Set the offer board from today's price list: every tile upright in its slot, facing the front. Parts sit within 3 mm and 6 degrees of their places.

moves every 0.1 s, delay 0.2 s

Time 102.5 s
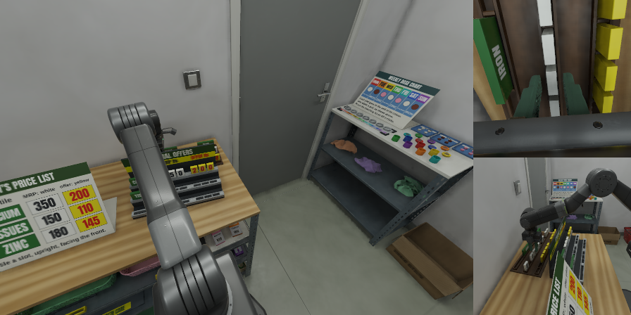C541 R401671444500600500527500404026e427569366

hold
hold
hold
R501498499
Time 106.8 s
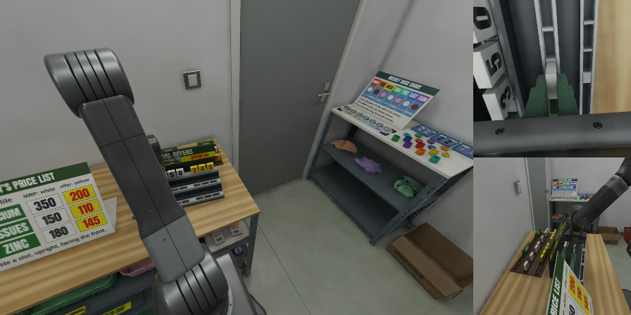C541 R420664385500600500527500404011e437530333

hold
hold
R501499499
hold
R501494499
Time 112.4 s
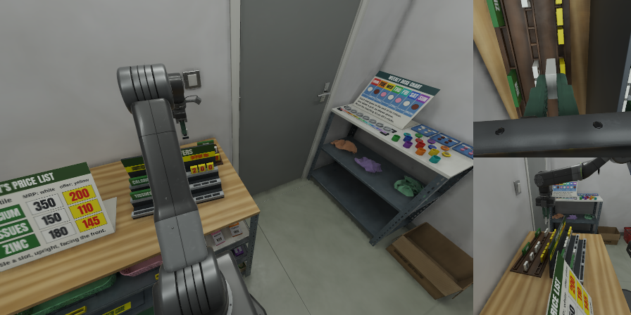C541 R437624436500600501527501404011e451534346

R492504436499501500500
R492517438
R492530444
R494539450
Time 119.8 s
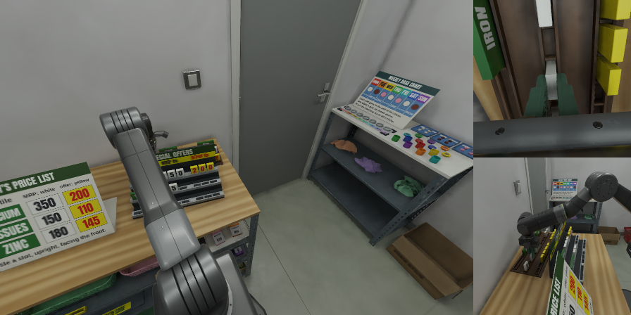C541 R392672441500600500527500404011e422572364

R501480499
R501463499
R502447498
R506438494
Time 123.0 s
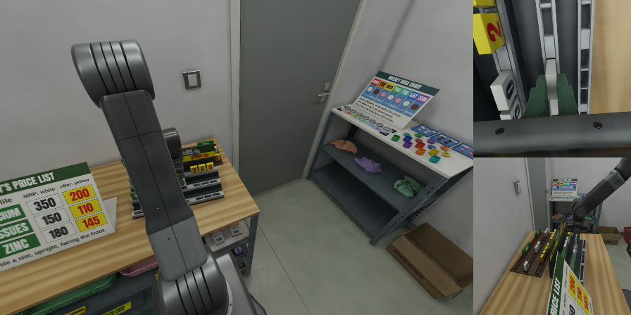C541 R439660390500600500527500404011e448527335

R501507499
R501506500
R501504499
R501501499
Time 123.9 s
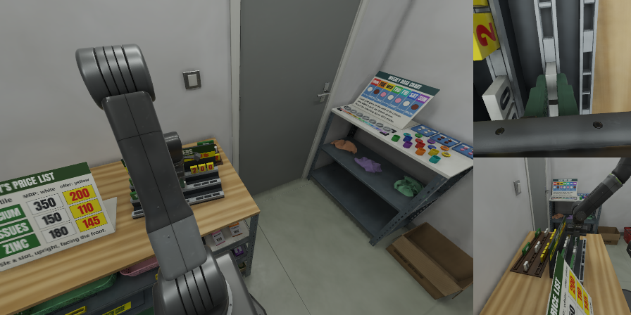C541 R439664390500600500527500404011e447529337

hold
hold
hold
R500496499
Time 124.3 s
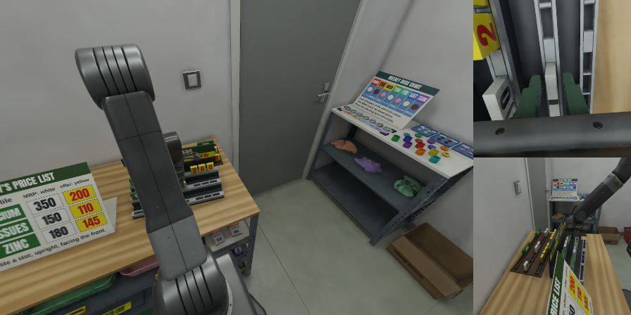C541 R439664390500600500527500404026e446529337

R500489499
R499475501
R497460503
R493452507
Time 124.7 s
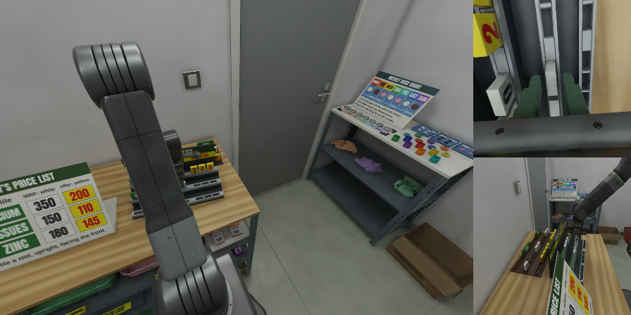C541 R439660390500600500527500404026e447528336

R487449514
R479451523
R473458530
R468468536
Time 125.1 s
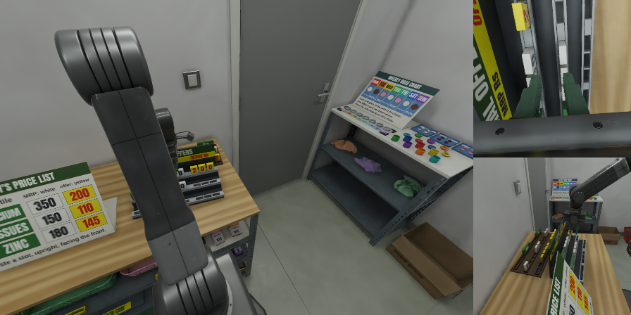C541 R434639395500600501527501404026e451521326

R464478540
R463493541
R466512538500499500500
R472530531
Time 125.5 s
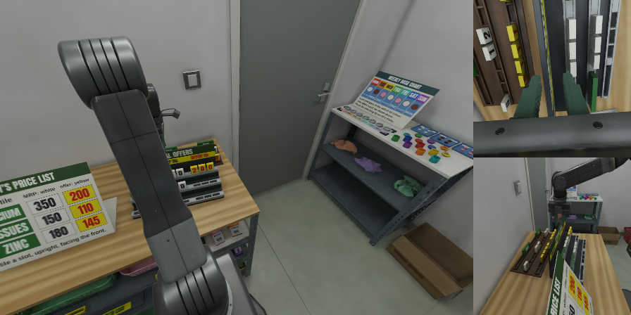C541 R420626412500600500527500404026e447525331

R479544523
R485552516
R490555511
R495551506
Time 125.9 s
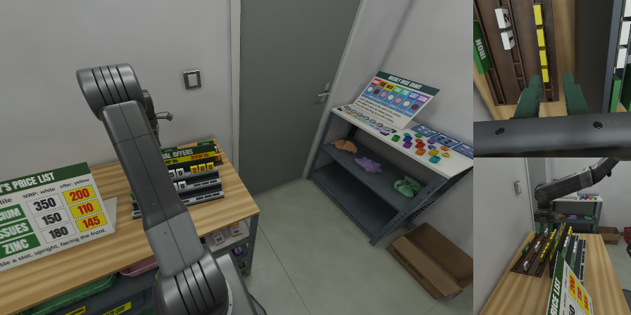C541 R408641425501600500528499404026e437539345

R498542503
R500530501
R500519499
R501510499
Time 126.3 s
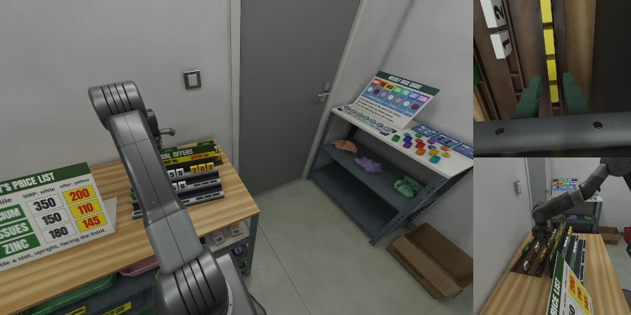C541 R406662428501600500528500404026e431550354

hold
hold
hold
R500507499
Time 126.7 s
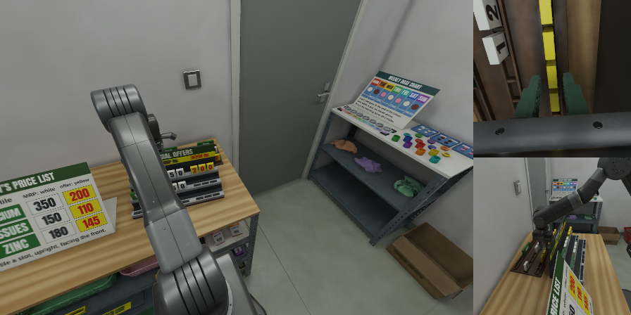C541 R406666428500600500527500404026e430553356

R500514499
R501514499
R501510499500500501474
R501506499
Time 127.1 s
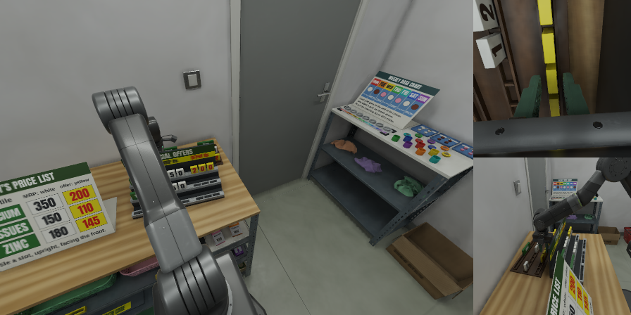C541 R406670428500600500528500404026e429555357

R501501499500500500500
hold
R500499499
hold
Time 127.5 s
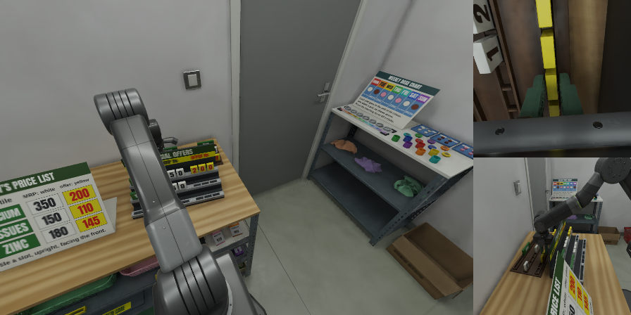C541 R406672428500600500527500404011e429556358

R500498500
R501491500
R501481499
R501465499
R501451498
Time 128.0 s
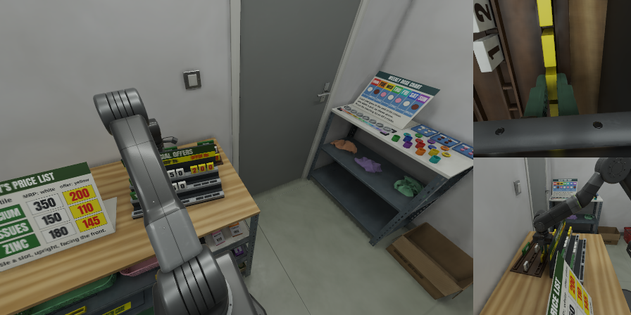C541 R406671428500600500528500404011e429556357

R504442497
R507438495
R513438491
R518442487
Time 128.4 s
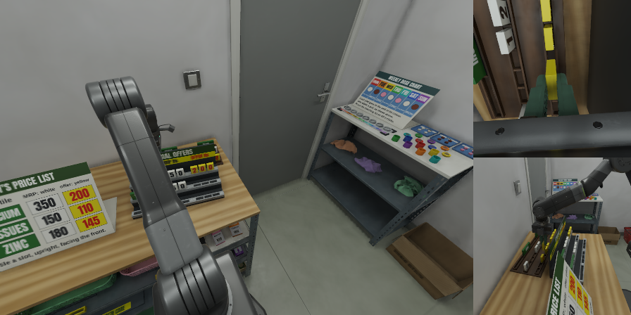C541 R407651427500600500528500404011e433546351

R527449481
R535458476
R543475470
R549494466
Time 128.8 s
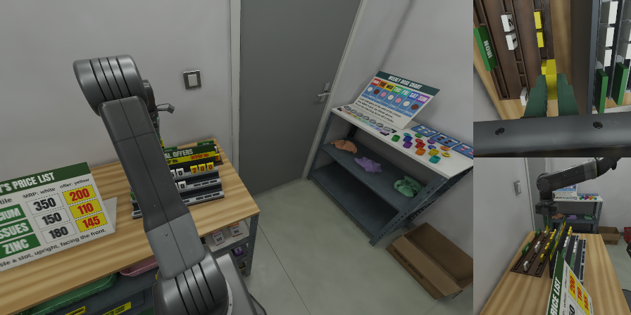C541 R415626422500600500528500404011e442532340

R550510466
R548521467500501499500
R544531470
R538540474
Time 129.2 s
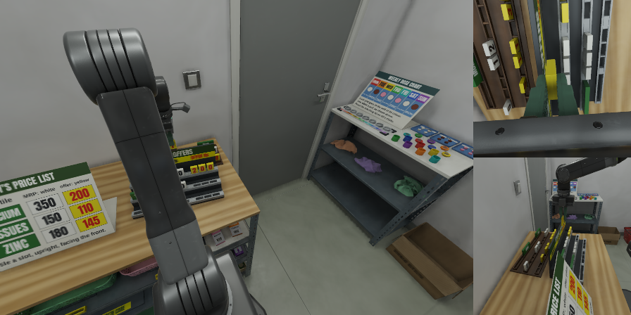C541 R437623406500600500527500404011e456520325

R529547480
R521551485500500500500
R512546491
R504538496
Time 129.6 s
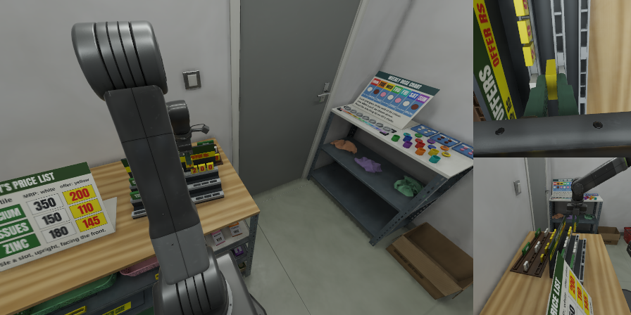C541 R451639397500600500527500404011e458520327

R501526498
R500515499
R500506498
hold
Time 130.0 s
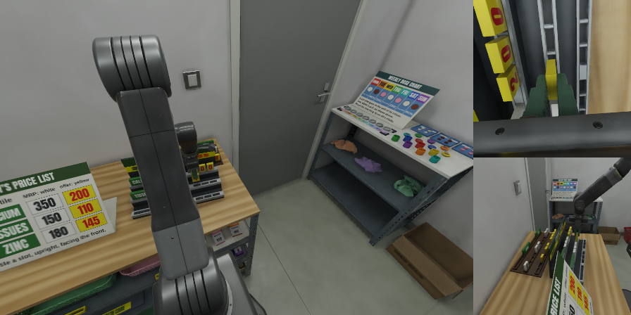C541 R454657394500600500527500404011e456526337

hold
hold
R501501500
R501503500
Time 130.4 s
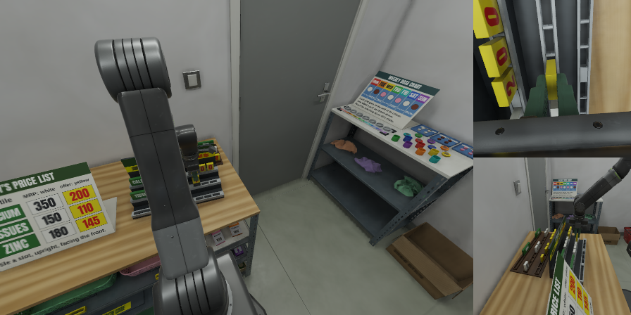C541 R454658394500600500527500404011e456526337

R501503500
R501504499
R500506499
R500508499
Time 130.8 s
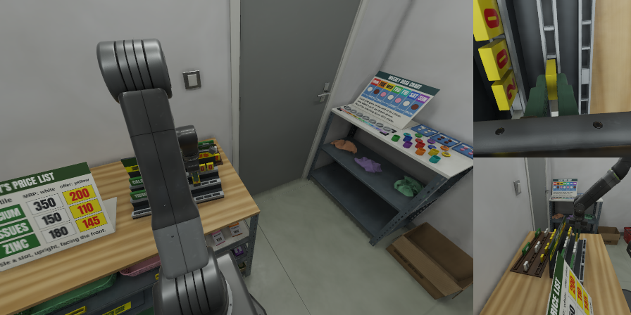C541 R454659394500600500527500404011e455527338

R501508499
R501507499
R501503499
hold
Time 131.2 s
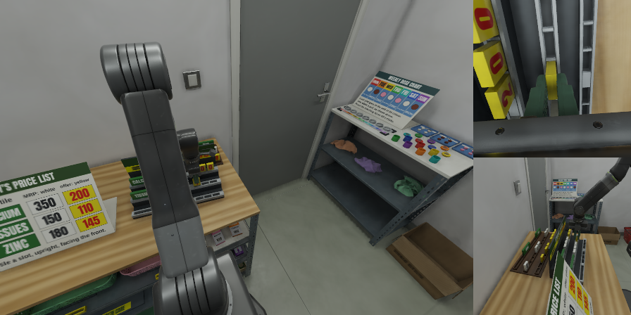C541 R454663394500600500527500404011e455528340

hold
R501500499500500500515
hold
hold
R500499499500500499500
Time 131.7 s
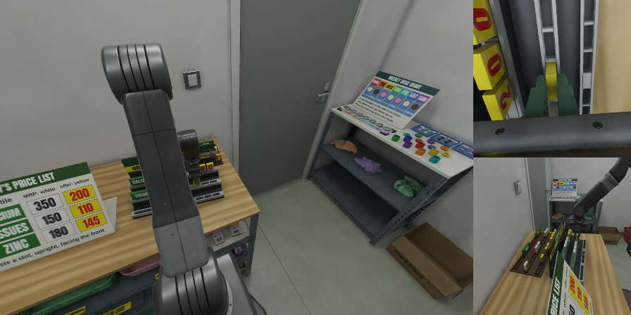C541 R454664394499600500527500404011e455529341

R500499499
hold
R500496499
R500489499
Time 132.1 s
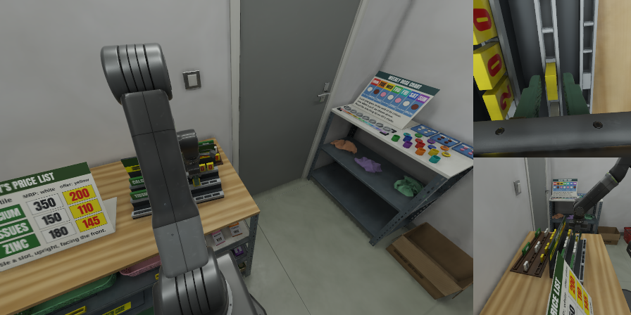C541 R454664394500600500527500404026e455529341

R499476501
R498461503
R494451507
R487448515
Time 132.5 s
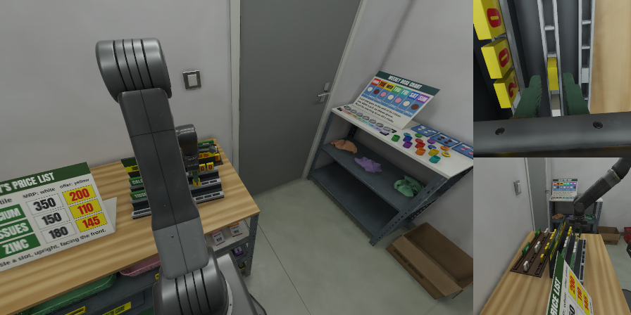C541 R454656395500600500527500404026e456526337

R481451524
R475457531
R471467537
R467478542
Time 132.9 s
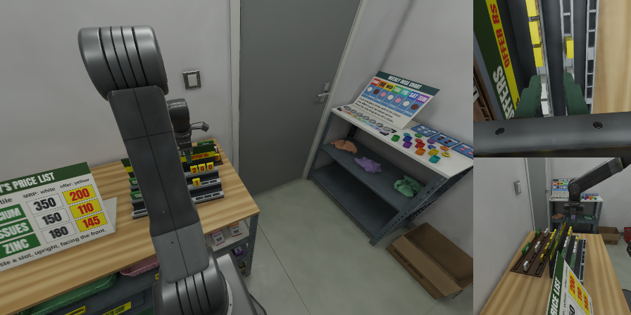C541 R447634403500600500527500404026e457521329

R467494542
R470512539
R475530532
R480545524500499501500
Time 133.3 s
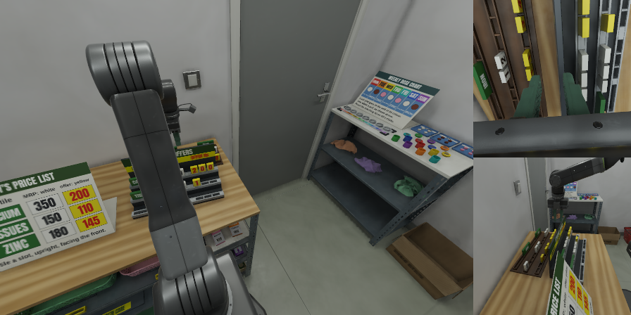C541 R432629424501600500527499404026e449531341

R486553517
R492555511
R496550506
R498541502
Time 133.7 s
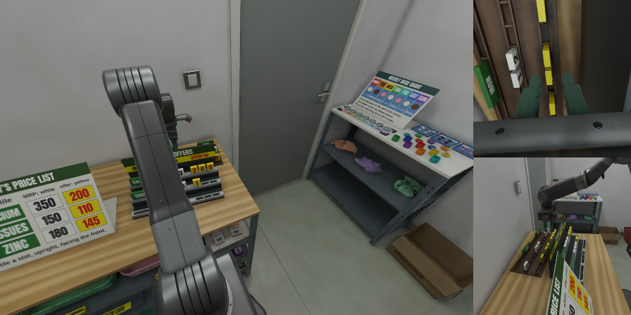C541 R426648432500600499527499404026e444541352

R499530500501500500500
R500519499
R501510499
hold
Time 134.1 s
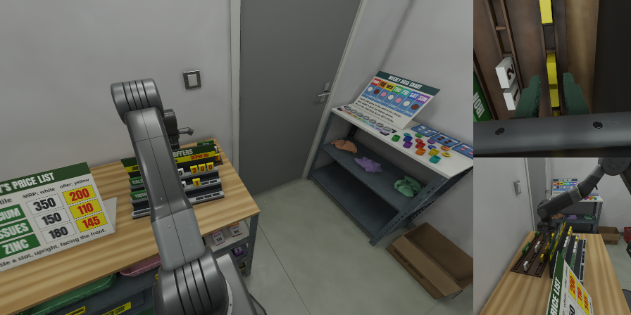C541 R425664433500600499527499404026e440551359

hold
R500499499
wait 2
R500506499
R500513499
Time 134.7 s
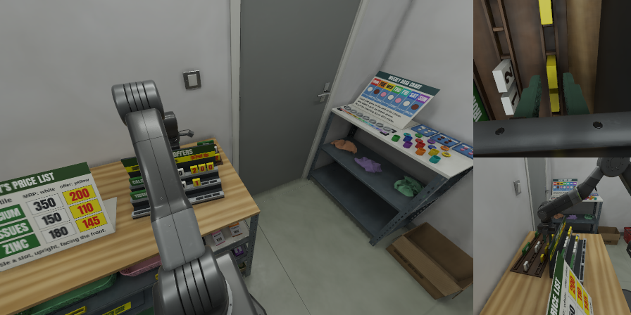C541 R425666433500600500527500404026e440552360

R500515499
R501511499500500500474
R501505499
hold
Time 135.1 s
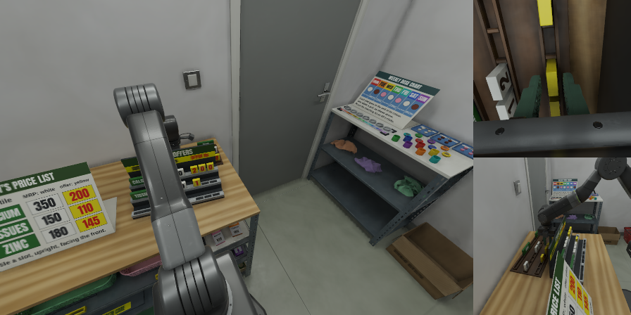C541 R425671433500600500527500404026e439554362

hold
hold
hold
R500498499
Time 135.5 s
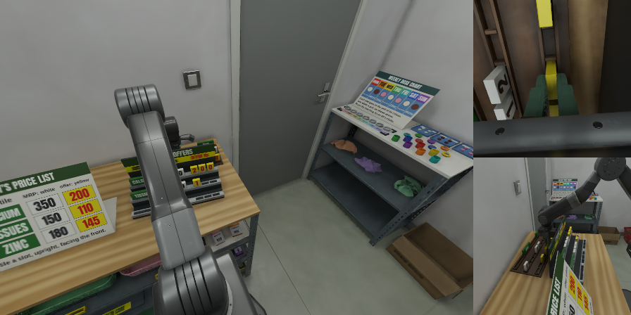C541 R425672433500600500527500404011e439555362

R500492499
R500482499
R500466499
R501453499
R503444497
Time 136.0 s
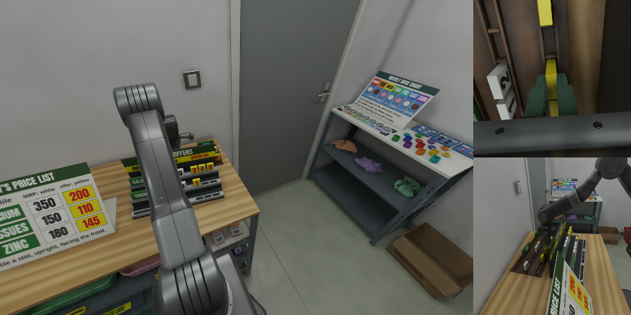C541 R425668433500600500527500404011e439553361

R505440495
R509439491
R514442487500500500500
R520448481
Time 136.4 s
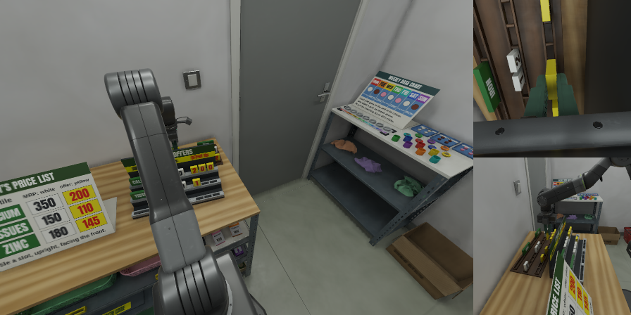C541 R426645432500600500527500404011e443542352

R526455474
R534473467
R540493462
R541510461
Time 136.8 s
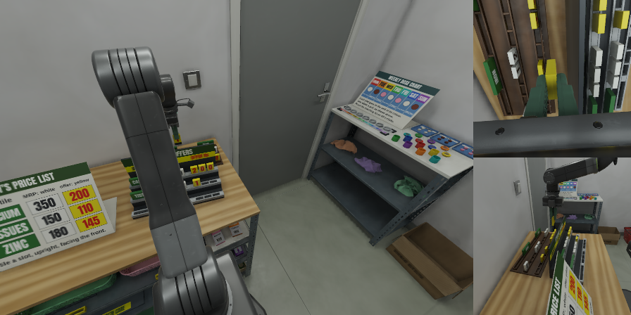C541 R434622424500600500527500404011e451529339

R540522462
R536533466500501500500
R531541471
R524547477
